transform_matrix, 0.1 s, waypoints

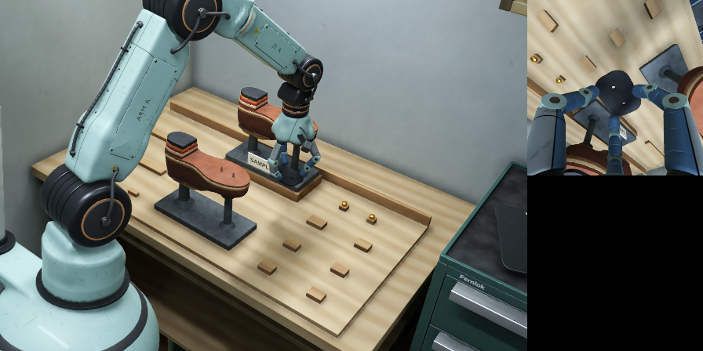R 461 -104 173, 0 -1 -100, -38 93 -1, 54, tips 0 -34 146, 32 18 146, -31 16 146. Base. Camera -554 -706 962, 69 45 -57, 59 -80 7
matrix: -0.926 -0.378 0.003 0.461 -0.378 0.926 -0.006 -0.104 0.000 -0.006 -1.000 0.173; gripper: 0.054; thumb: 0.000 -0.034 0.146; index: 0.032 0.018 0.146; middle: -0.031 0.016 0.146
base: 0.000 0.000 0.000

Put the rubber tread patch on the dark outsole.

matrix: -0.913 -0.409 -0.006 0.428 -0.409 0.913 -0.001 -0.041 0.006 0.001 -1.000 0.213; gripper: 0.040; thumb: 0.000 -0.031 0.145; index: 0.023 0.013 0.144; middle: -0.024 0.014 0.145
base: 0.000 0.001 0.000
